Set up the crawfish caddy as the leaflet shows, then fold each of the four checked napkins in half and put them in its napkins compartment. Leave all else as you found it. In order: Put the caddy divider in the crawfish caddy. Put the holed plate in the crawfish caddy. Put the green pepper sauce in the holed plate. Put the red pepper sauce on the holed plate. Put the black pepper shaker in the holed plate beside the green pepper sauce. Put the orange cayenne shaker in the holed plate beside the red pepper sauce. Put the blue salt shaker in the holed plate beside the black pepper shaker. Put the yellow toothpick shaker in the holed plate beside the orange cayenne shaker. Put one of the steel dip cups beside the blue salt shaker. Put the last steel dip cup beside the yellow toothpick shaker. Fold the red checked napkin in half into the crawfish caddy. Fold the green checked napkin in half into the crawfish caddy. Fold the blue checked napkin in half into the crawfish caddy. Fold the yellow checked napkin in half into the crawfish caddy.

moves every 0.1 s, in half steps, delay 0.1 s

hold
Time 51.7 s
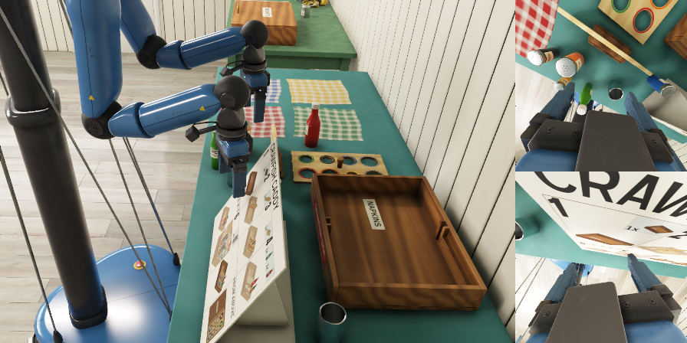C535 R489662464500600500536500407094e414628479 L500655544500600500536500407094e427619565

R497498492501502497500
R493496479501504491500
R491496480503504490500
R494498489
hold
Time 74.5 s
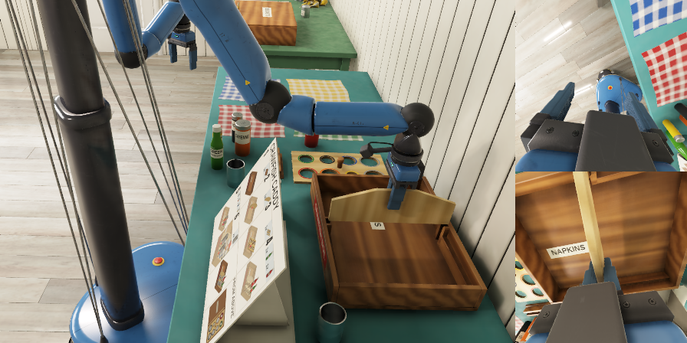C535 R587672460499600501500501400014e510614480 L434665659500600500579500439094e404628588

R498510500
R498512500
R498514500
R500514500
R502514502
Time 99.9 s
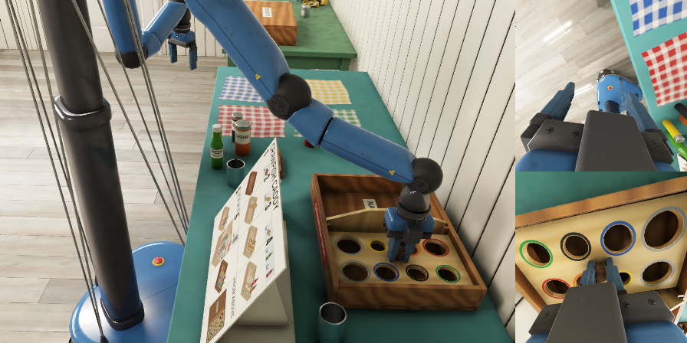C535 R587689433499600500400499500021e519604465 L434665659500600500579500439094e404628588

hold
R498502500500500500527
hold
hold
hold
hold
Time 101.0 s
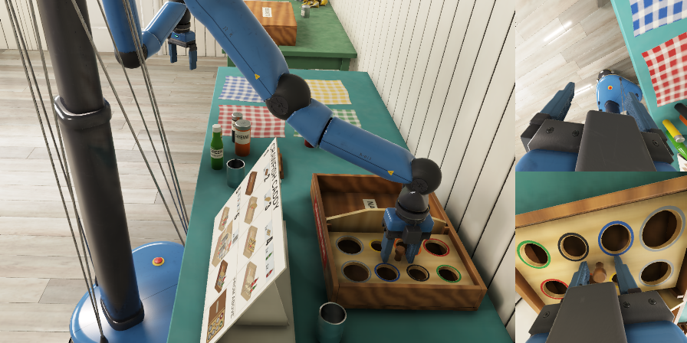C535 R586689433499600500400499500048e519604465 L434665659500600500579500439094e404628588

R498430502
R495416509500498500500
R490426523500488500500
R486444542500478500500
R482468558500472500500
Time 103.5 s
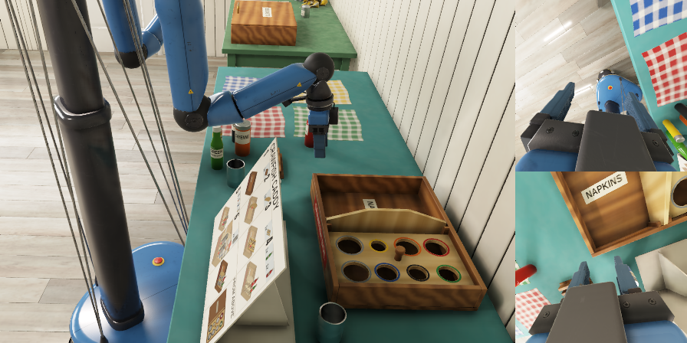C535 R546661505515599500482502402048e465629492 L434665659500600500579500439094e404628588

R444494544501466494500
R446494544501466494500
R447494546500466496500
R447494546500466496500
R447496546499466494500
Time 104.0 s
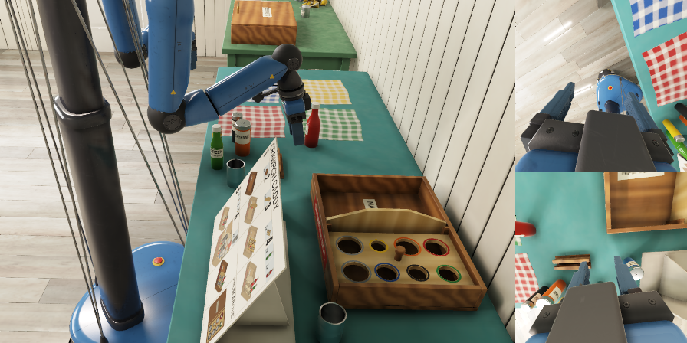C535 R531659518520598505515502401048e450628487 L434665659500600500579500439094e404628588

R446496542499466494500
R446496538502468496500
R447498530504468496500
R446500524504466498500
R448502520504466498500
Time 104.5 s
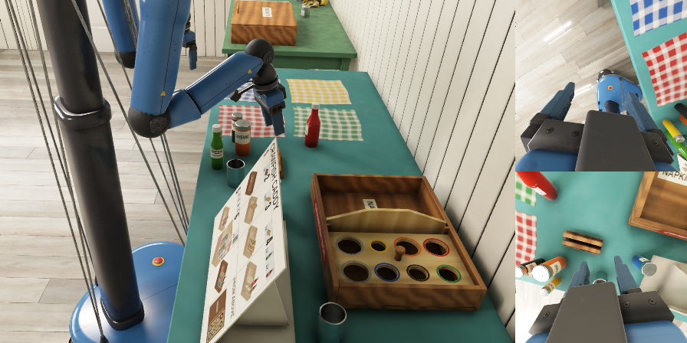C535 R516658528523597512546500411048e442625477 L434665659500600500579500439094e404628588

R447502516506466497500
R447502516506466497500
R447502516504466498500
R447502516504466498500
R447502516504466498500
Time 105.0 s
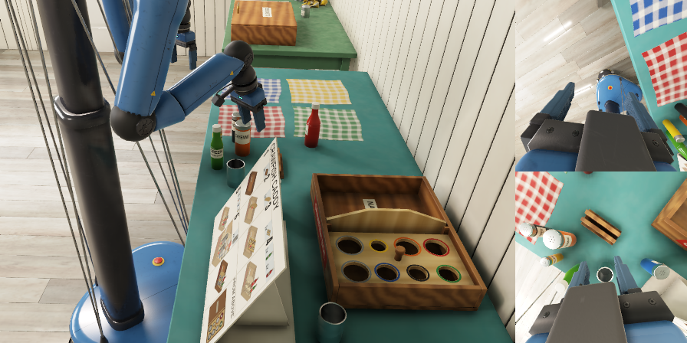C535 R501659533520595523572501431048e435620465 L434665659500600500579500439094e404628588

R447502516506466497500
R447502516506466497500
R447502516504466498500
R445502516504466498500
R445502516504466498500
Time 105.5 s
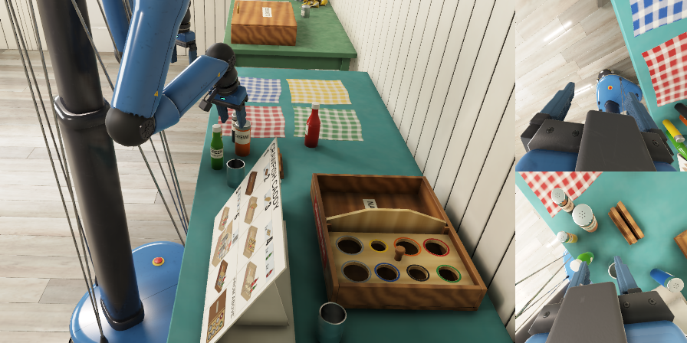C535 R486659537513594532591501459048e438616451 L434665659500600500579500439094e404628588

R449502514504466498500
R459500512504472500500
R469500509504482500500
R482500504502490500500
hold
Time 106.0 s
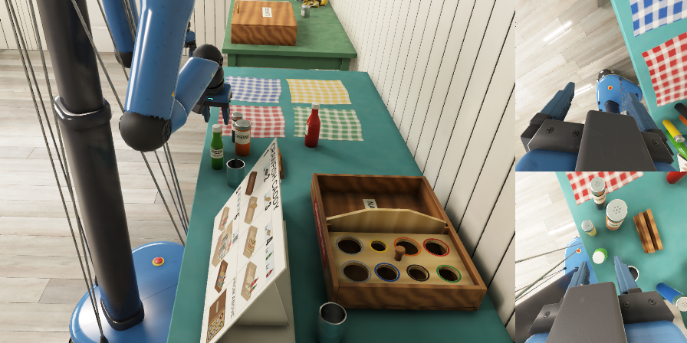C535 R475660541507593537598500483048e447613443 L434665659500600500579500439094e404628588

R500500500
hold
hold
hold
R500508504
R501516508
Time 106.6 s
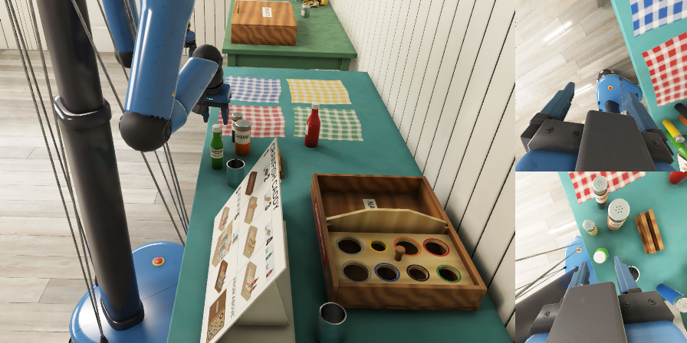C535 R474660541506593537599500483048e447613443 L434665659500600500579500439094e404628588

R501524510
R502530514
R500534514
R500532514500502500500
R501526512
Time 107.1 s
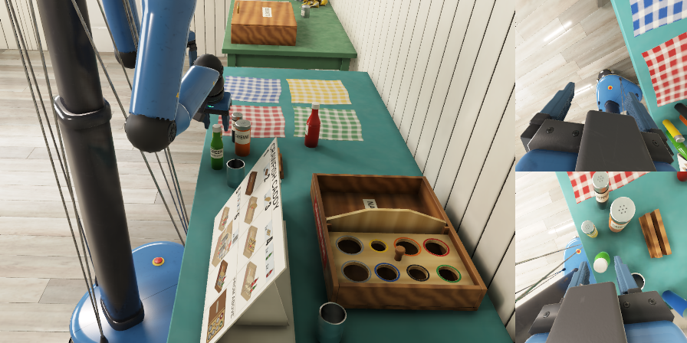C535 R475668544506593537599500483048e449615445 L434665659500600500579500439094e404628588

R501518508
hold
hold
R500500500
hold
hold
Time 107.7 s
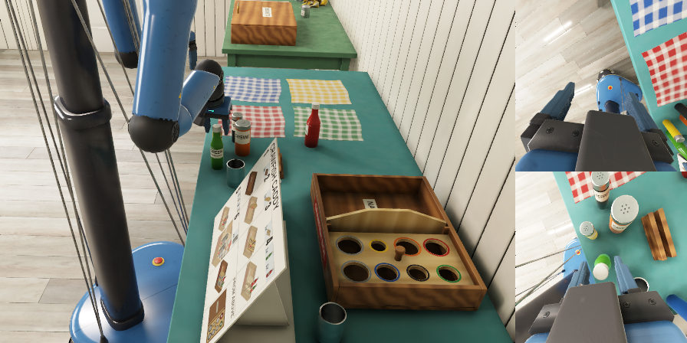C535 R475672546506593537598500482048e450616447 L434665659500600500579500439094e404628588

hold
R500500500500500500460
R500500500500500500460
R500498500500500500460
hold
R500500500500500500460
R500500500500500500472
hold
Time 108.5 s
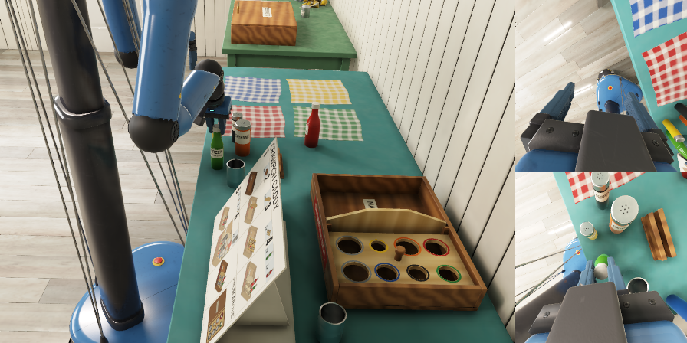C535 R475671546506593537598500482025e450616447 L434665659500600500579500439094e404628588

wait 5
R498502500
hold
hold
hold
R500480500
R502458500
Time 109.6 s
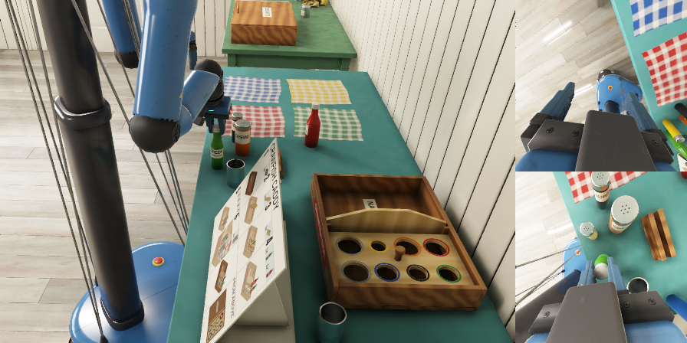C535 R475671546507593537598500482025e451616447 L434665659500600500579500439094e404628588

R518440498500506500500
R536436496500514500500
R556448494500522500500
R572464492500528498500
R578472492500532498500
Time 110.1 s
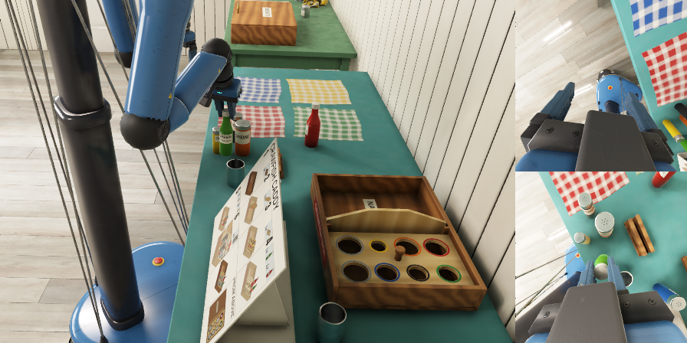C535 R484656544511593536595501470025e445618452 L434665659500600500579500439094e404628588

R577472490500532500500
R579474487500530500500
R581476485500530498500
R586478481498532498500
R592482476498532500500
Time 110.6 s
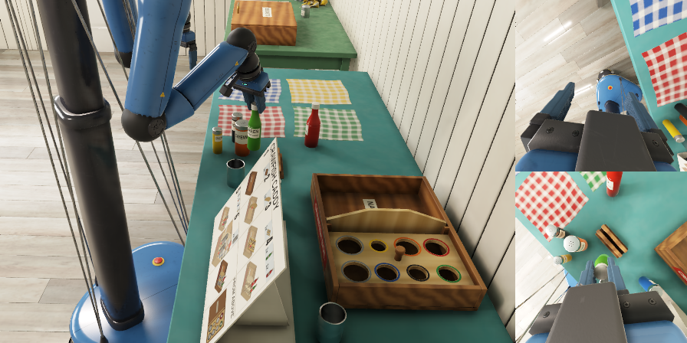C535 R506649541521593531582500443025e440623469 L434665659500600500579500439094e404628588

R596484472500530500500
R595486468500530498500
R595488468498532498500
R597488467498532498500
R597486465500530500500
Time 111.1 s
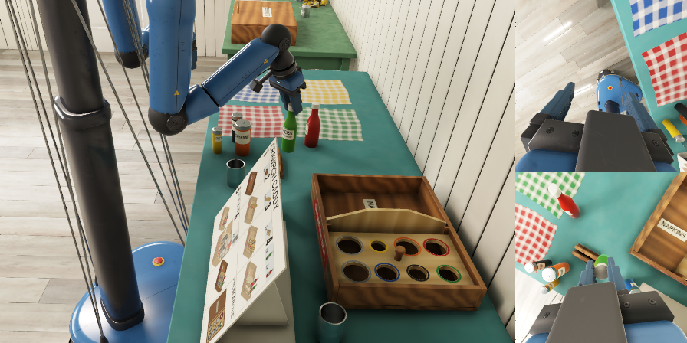C535 R533645532529593523562500422025e451628485 L434665659500600500579500439094e404628588

R595486466500530500500
R592488460500530498500
R589492452500528498500
R582494443500526500500
R576494436498524500500
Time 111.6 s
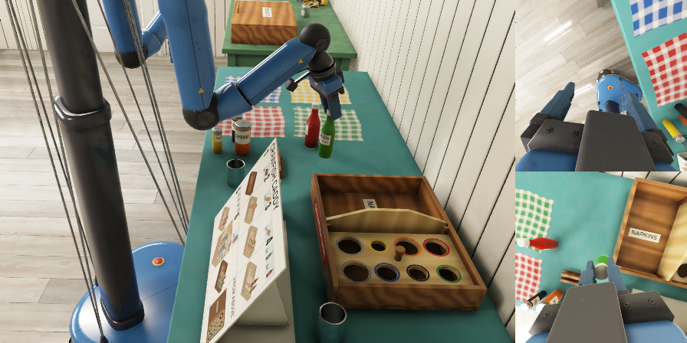C535 R558643520534593515539501408025e470628494 L434665659500600500579500439094e404628588

R573496432498522498500
R573496430500522498500
R573496430500522498500
R573498430500522500500
R575498432500522500500
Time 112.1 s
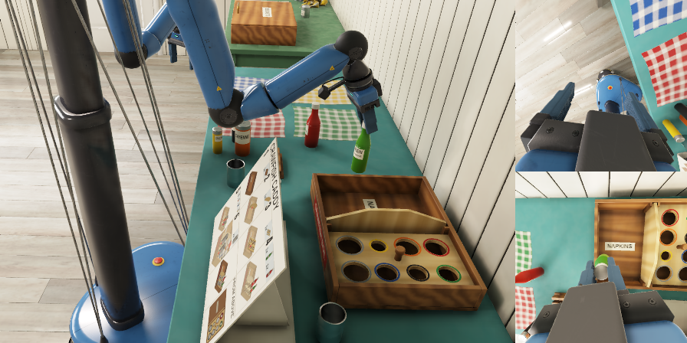C535 R579642501537593507518500402025e485626493 L434665659500600500579500439094e404628588

R573496432498522498500
R573496430498522498500
R571496430500522500500
R562498425500522500500
R555498418500520498500
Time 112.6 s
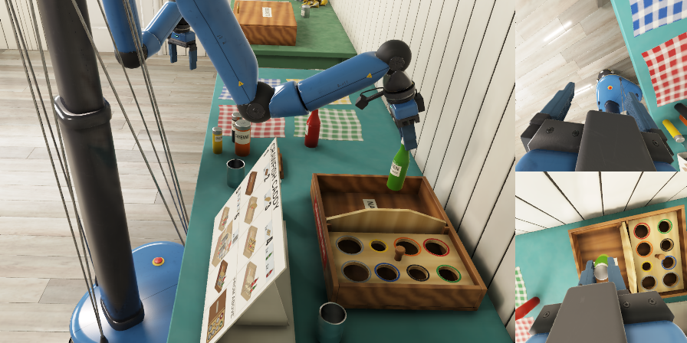C535 R599642481537593499497500400025e503619489 L434665659500600500579500439094e404628588

R541500411500518498500
R528500406498516500500
R522502403498514500500
R518502402500514498500
R516502402500514498500
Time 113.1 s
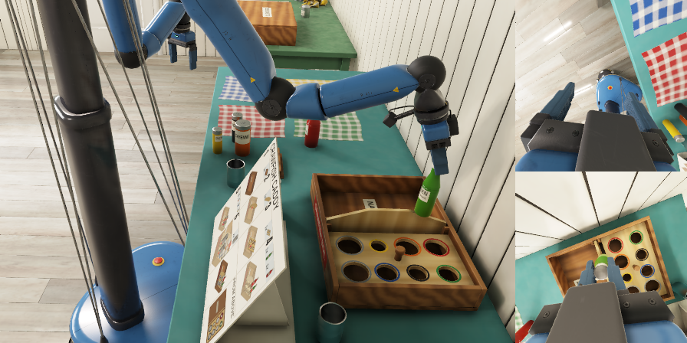C535 R609643455536593493481500402025e513612479 L434665659500600500579500439094e404628588

R518500402500514500500
R518502404500514500500
R518506406498512500500
R514528420498510500500
R510548443500508500500
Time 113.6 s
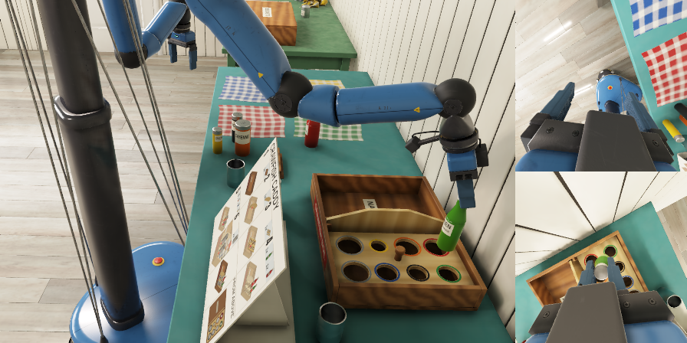C535 R614645428535593488468500405025e520604467 L434665659500600500579500439094e404628588

R505554471
R501546494
R498528502
hold
hold
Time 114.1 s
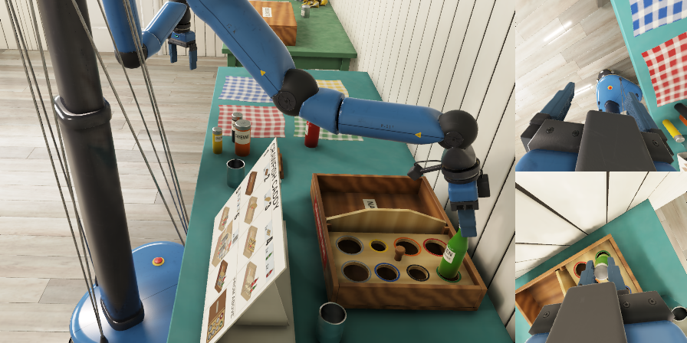C535 R614656422535593487466500406025e522601463 L434665659500600500579500439094e404628588

hold
hold
R502498502500502498500
R506500501
R506502501
R502502502
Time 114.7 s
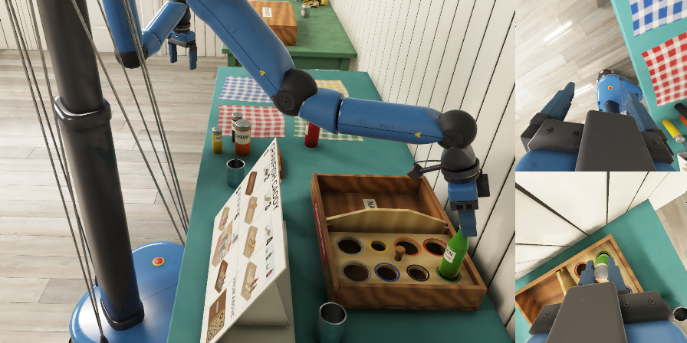C535 R615656422535593487465500406025e522601464 L434665659500600500579500439094e404628588

R500504500
R498506500
R500506500
R500506500
R500504500
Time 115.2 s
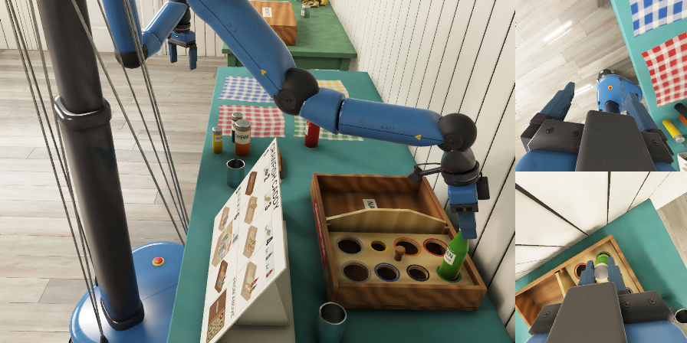C535 R615658422535593487465500406025e522600464 L434665659500600500579500439094e404628588

hold
hold
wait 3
R498500500
R498506498498500500500
R500508498
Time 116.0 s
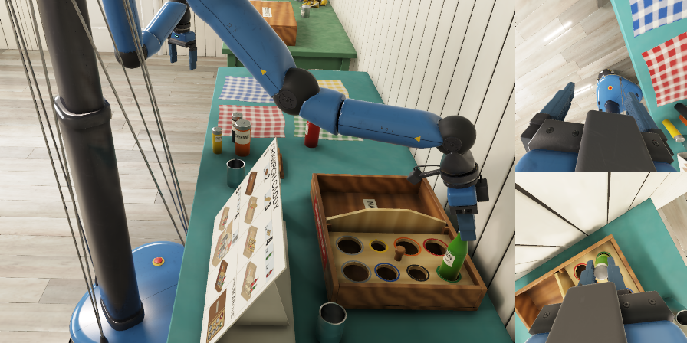C535 R615659422535593487465500406025e522600464 L434665659500600500579500439094e404628588

R500508500
R500508500
R500510500
R500510500
R498508500
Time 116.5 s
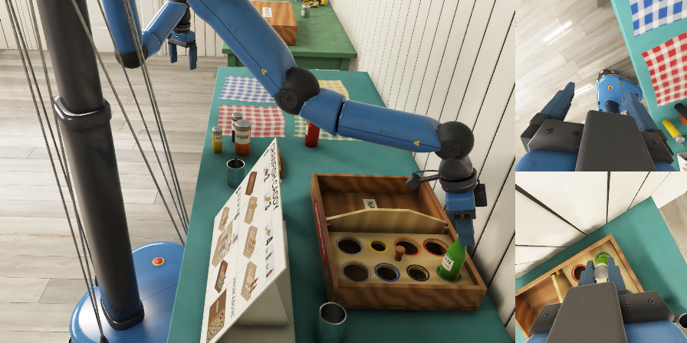C535 R616663422535593486465499406025e523600464 L434665659500600500579500439094e404628588

R498510500
R498510500
R500508500
R500510500
R500510500
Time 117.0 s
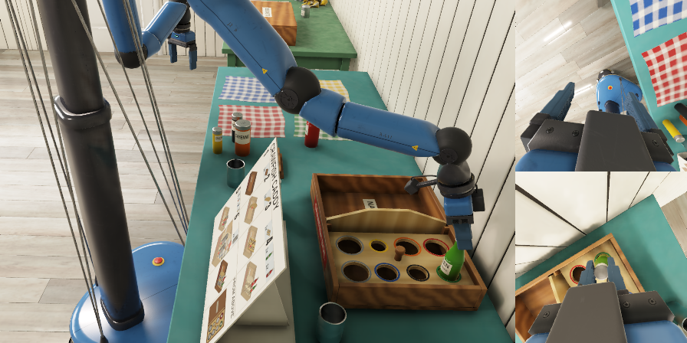C535 R615666422535593486465499406025e523600463 L434665659500600500579500439094e404628588

R498508500
R498508500
R500510500
R500510500
R498514500
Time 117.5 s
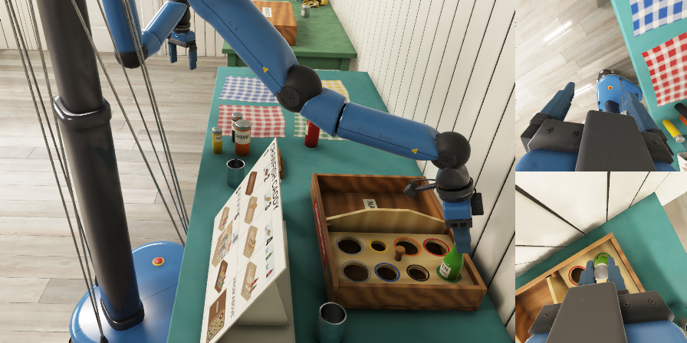C535 R615668422535593486465499406025e524599463 L433665659500600500579500439094e404628588

R502502500
R502502500
hold
hold
hold
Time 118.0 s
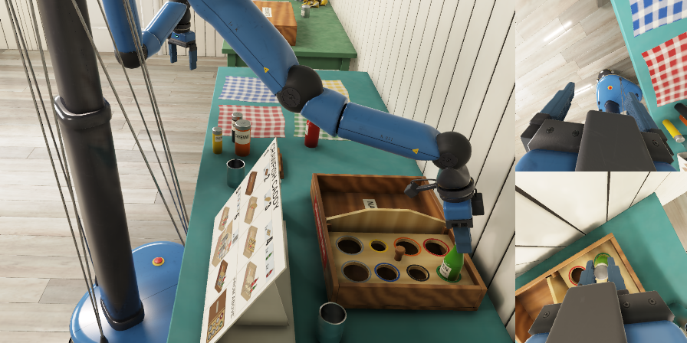C535 R616668422535593486465499406025e524599463 L434665659500600500579500439094e404628588

hold
R498502500500500500525
hold
hold
hold
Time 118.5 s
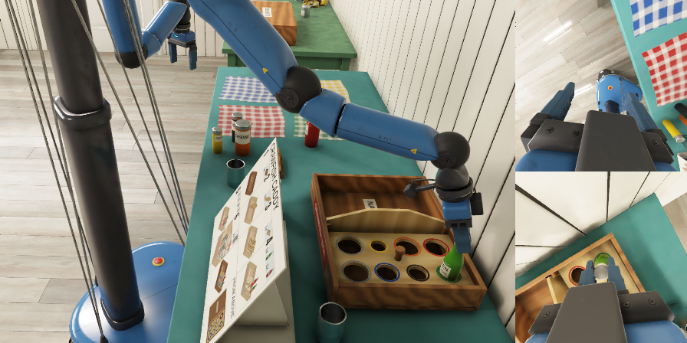C535 R615668422535592486465499406030e523599463 L434665659500600500579500439094e404628588

hold
hold
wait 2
R494478503
R487456507
R478438522500498500500
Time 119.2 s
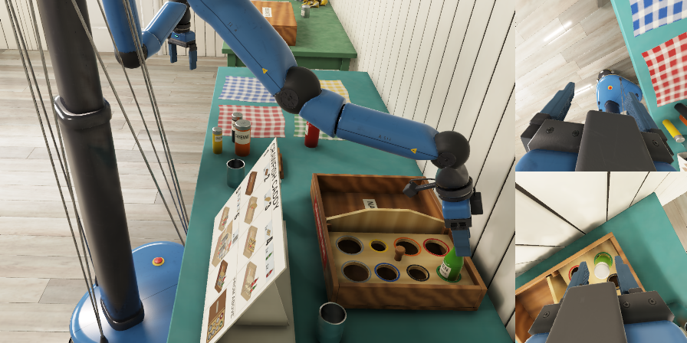C535 R615666422535593486465499406050e522600464 L434665659500600500579500439094e404628588

R472432541500494500500
R471454567500488500500
R475482589502484502500
R478494599502482502500
R479498601500482500500
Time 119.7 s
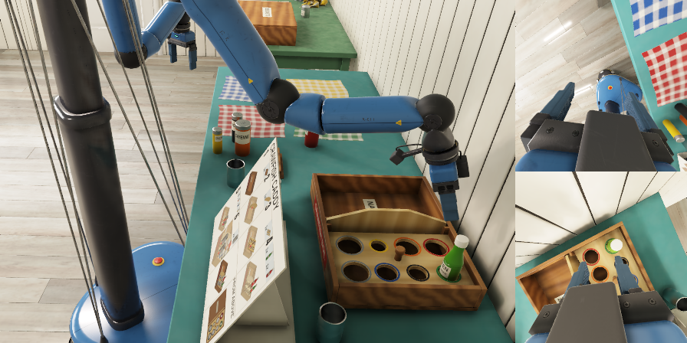C535 R608653437536593489473499404050e513611472 L433665659500600500579500439094e404628588

R479498601500482500500
R478498599502482500500
R476496599502482500500
R477496599502482502500
R477498599500482502500
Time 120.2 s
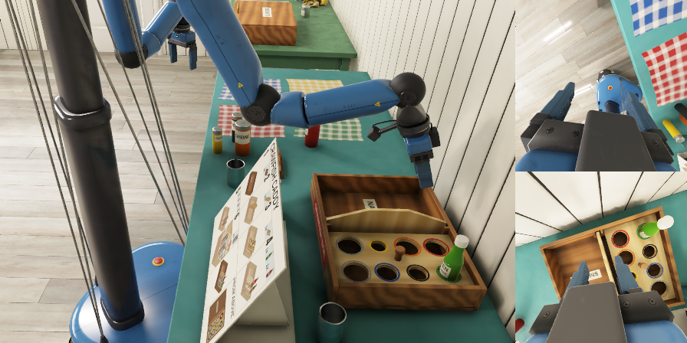C535 R602652465538592496490500401050e504618483 L434665659500600500579500439094e404628588

R472500598500482500500
R466500594502482500500
R460500593502480500500
R458502591500480500500
R456504591500480502500
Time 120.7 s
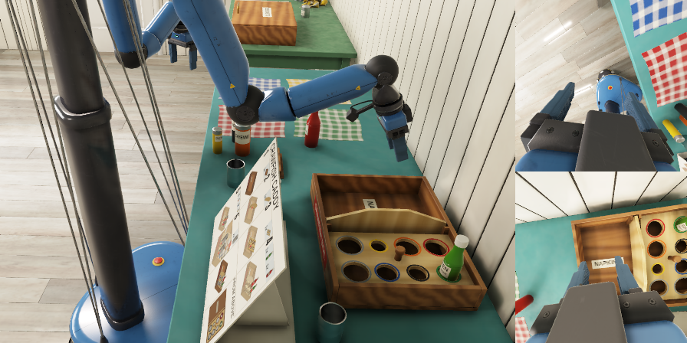C535 R593652492538593503508500400050e495623491 L434665659500600500579500439094e404628588

R456502591502480502500
R456502591502480500500
R455504589500480500500
R455504589500482500500
R456502591502482500500
